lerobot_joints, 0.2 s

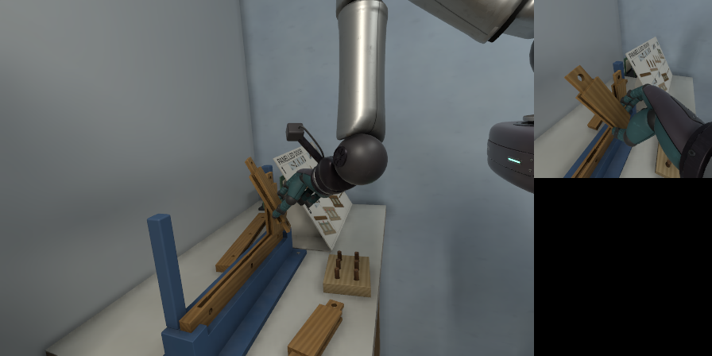R joints 0 56 24 121 60 -77 35, 532 17 188, 71 0 -70, 17 -97 17, 37, tips 15 20 124, 24 71 125, 5 72 125, -10 43 56, -22 42 51. Torso joints 821. Base. Camera 314 571 377, 39 -90 -21, -92 -38 -9
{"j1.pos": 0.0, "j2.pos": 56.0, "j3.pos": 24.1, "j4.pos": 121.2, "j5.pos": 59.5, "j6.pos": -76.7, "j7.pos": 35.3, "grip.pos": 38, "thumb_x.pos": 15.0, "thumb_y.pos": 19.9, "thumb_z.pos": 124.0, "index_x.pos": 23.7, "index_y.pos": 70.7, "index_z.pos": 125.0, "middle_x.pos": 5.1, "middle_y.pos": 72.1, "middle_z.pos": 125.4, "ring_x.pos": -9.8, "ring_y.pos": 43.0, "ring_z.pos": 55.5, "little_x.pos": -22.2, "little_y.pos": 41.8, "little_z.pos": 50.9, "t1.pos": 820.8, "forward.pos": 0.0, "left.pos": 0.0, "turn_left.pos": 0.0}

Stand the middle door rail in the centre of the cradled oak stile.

{"j1.pos": -5.0, "j2.pos": 62.2, "j3.pos": 26.2, "j4.pos": 113.8, "j5.pos": 62.8, "j6.pos": -84.5, "j7.pos": 45.8, "grip.pos": 23, "thumb_x.pos": 18.5, "thumb_y.pos": 59.9, "thumb_z.pos": 109.0, "index_x.pos": 21.7, "index_y.pos": 50.7, "index_z.pos": 119.0, "middle_x.pos": 5.0, "middle_y.pos": 49.1, "middle_z.pos": 116.3, "ring_x.pos": -10.0, "ring_y.pos": 42.6, "ring_z.pos": 55.3, "little_x.pos": -21.8, "little_y.pos": 41.9, "little_z.pos": 51.1, "t1.pos": 820.8, "forward.pos": 0.0, "left.pos": 0.0, "turn_left.pos": 0.0}
